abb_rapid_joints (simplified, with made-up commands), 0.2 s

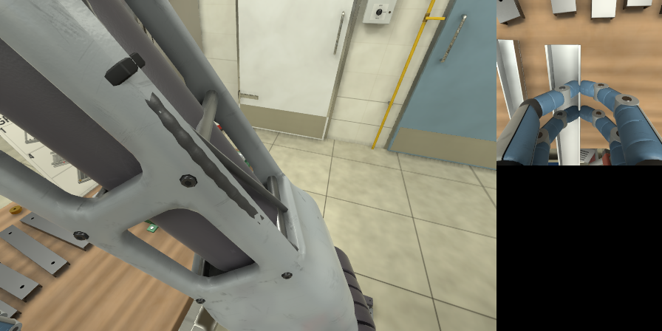R joints -44 23 118 1 39 111, 629 326 86, 0 1 -100, 37 -93 -1, 0, tips 19 -5 146, 18 7 146, -18 6 145, -18 -6 146. Torso joints 392. Base. Camera 277 126 535, 53 -58 -62, -74 -67 0
MoveAbsJ [-43.6,23.3,118.0,0.7,38.7,111.1], v10, fine, tool0;
g_MoveTo 0.0;
Set_thumb [18.7,-5.1,145.6];
Set_index [18.4,6.6,145.5];
Set_middle [-18.4,5.7,145.5];
Set_ring [-18.4,-6.2,145.5];
Set_torso [391.7];
Set_base [0.0,0.0,0.0];

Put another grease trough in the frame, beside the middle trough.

MoveAbsJ [-35.8,21.4,120.2,0.6,38.6,103.4], v400, fine, tool0;
g_MoveTo 0.5;
Set_thumb [18.6,26.8,122.4];
Set_index [18.4,-37.3,108.2];
Set_middle [-18.4,-37.1,109.7];
Set_ring [-18.4,36.6,109.3];
Set_base [0.0,-0.1,0.0];
